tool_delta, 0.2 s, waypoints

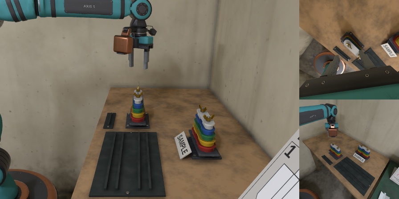R -40 224 1079, 0 100 0, 87 0 -49, 60. Camera 465, 1 33 94, 100 -3 0

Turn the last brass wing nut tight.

done
